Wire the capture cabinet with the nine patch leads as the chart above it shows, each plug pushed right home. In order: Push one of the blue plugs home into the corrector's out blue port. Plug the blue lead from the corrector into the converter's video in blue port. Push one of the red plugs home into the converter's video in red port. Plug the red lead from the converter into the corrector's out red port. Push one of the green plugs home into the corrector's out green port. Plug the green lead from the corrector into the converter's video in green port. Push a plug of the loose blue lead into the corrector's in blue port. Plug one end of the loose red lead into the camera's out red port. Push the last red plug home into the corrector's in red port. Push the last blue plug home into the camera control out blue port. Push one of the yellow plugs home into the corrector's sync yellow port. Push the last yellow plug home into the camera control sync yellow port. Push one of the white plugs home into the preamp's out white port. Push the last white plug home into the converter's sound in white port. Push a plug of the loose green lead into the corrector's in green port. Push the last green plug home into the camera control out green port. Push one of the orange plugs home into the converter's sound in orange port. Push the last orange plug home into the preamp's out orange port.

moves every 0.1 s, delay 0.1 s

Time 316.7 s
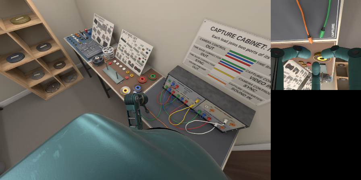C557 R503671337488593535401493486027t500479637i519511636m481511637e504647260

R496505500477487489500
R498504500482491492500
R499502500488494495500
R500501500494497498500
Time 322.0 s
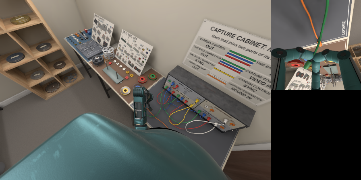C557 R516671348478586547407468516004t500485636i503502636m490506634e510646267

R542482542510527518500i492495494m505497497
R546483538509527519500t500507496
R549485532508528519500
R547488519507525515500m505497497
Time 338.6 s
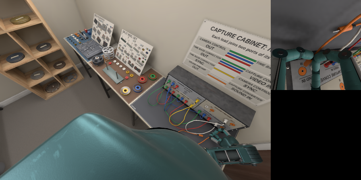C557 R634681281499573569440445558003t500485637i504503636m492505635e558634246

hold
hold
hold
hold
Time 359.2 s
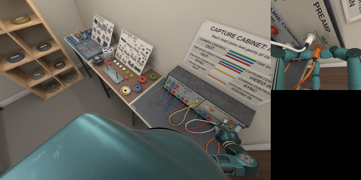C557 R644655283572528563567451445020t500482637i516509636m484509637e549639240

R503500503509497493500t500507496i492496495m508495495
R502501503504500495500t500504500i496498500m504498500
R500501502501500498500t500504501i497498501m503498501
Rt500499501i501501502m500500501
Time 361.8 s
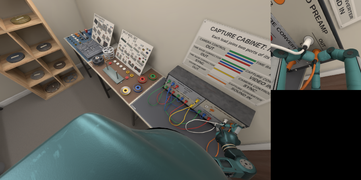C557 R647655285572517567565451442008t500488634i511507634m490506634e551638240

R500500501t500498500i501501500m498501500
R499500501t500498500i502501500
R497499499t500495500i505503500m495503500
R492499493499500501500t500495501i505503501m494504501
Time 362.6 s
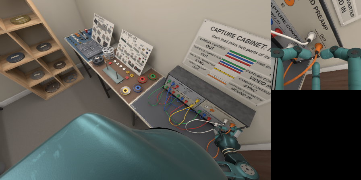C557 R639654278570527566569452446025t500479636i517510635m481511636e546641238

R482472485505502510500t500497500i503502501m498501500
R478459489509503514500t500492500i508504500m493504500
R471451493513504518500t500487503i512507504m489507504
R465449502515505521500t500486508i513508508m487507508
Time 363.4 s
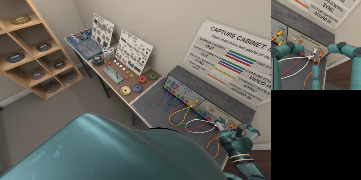C557 R609617283559541570568521430059t500463644i533519644m467519645e541643236

R467473537519505525500
R476482534517505523500
R485490528514504519500t500499501
R493496516509502511500
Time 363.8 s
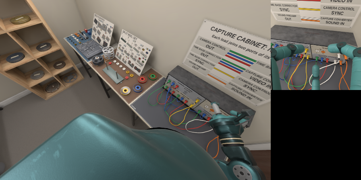C557 R600610296550543575551556434060t500462644i533519644m467519645e536645241

R499499505
hold
hold
Rt500497503i502501504m498501503
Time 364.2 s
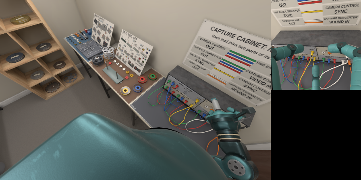C557 R600610296550542576550557435060t500462645i533519644m467519645e535645242

Rt500492508i507504508m493504508
Rt500487507i511507507m489507507
Rt500484505i514508505m486508505
Rt500483501i515509501m485509501
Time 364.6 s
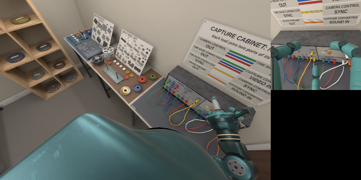C557 R600610296550542576551557435089t500447653i546526652m454526652e535645241

Rt500482500i516509500m484509500
Rt500485500i513508500m487508500
Rt500491500
hold
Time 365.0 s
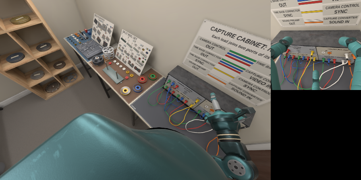C557 R600610296550542576551557435122t500430653i560535653m440535653e535645241

hold
hold
hold
hold
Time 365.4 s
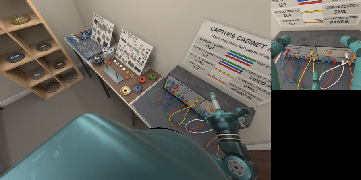C557 R600610296550542576551557435124t500430653i561535653m439535653e535645241

hold
hold
hold
hold
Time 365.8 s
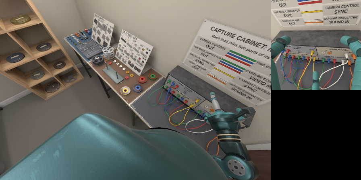C557 R600610296550542576551557435124t500430653i561535653m439535653e535645241

done
